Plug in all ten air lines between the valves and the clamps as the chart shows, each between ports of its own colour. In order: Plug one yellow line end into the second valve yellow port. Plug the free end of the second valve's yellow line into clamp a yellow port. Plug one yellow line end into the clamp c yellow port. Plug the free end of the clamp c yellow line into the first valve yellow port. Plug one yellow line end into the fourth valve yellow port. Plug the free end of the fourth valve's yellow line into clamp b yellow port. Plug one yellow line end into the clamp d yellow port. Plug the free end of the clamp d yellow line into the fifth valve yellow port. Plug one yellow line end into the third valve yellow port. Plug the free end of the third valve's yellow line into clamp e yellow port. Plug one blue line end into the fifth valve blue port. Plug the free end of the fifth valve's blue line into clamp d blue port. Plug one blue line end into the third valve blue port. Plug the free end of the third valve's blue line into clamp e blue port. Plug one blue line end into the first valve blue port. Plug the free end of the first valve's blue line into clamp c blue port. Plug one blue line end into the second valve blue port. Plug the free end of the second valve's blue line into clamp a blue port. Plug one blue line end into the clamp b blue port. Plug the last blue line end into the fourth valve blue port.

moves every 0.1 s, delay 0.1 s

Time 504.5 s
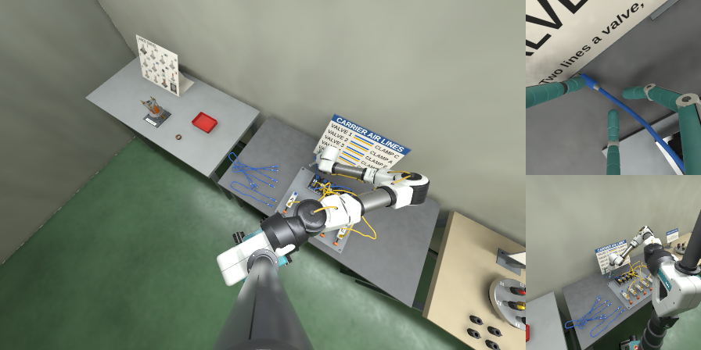C568 R588777382504596526486527405044t500453700i517510699m483510700e628653301 E472569

hold
hold
Ri494496500m507496500
hold
Ri494496500m507496499
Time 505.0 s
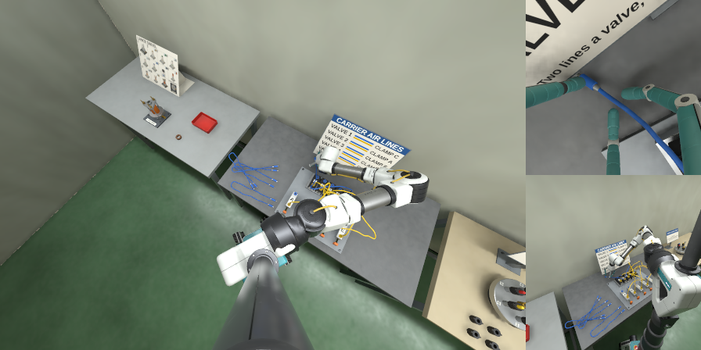C568 R588777383504596526486527405039t500453700i514508699m486508700e627653302 E472569

Ri493496499m508495498
Ri493496499m507496499
Ri494496499
Rm505498499
